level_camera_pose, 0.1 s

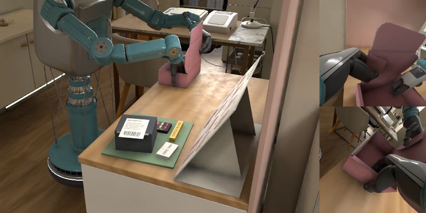R 85 647 1464, -1 100 -4, 45 4 89, 42, tips 15 19 125, 22 77 125, 4 75 125. L 189 538 1585, -34 56 -76, -91 0 41, 5, tips 15 -37 123, 21 -57 124, 4 -57 124. Base. Camera 1486, 0 47 88, 100 -1 0
R521662616499600496545504589042t500500500i500500500m500500500 L547634646466556424409500541005t500500500i500500500m500500500 B500500500

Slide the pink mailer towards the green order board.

R521664616498600496545504589041t500502500 L547635646466556424409500542000t501493498i499507498m500502499
